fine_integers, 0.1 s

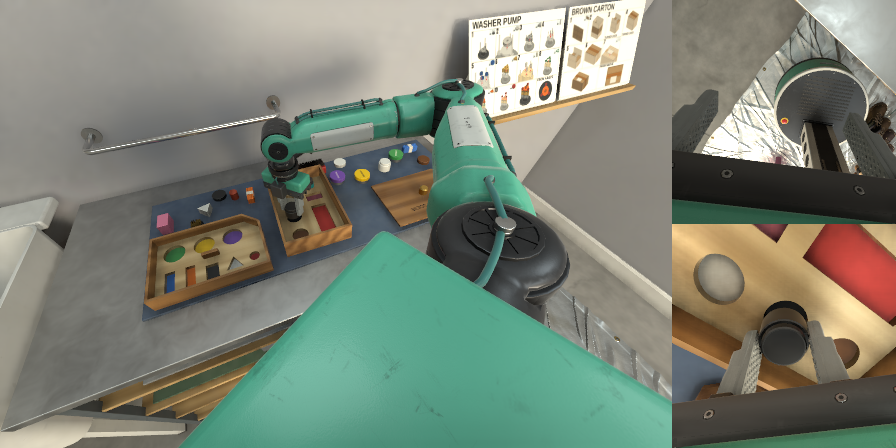R 498 -354 61, 0 0 -100, -96 -26 0, 40. L 447 306 345, 0 0 -100, 0 -100 0, 110. Base. Head -50 50. Camera 91 -69 566, 42 -48 -77, -76 -64 -1
49813,-35440,6054,-24940,19039,-19,4044,44692,30634,34477,-31397,-12,-35,11000,0,0,0,-8701,8747

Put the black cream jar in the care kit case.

49633,-35592,5776,-24941,19038,-21,2928,44697,30629,34478,-31406,-10,-35,11000,20,5,-2,-8696,8746
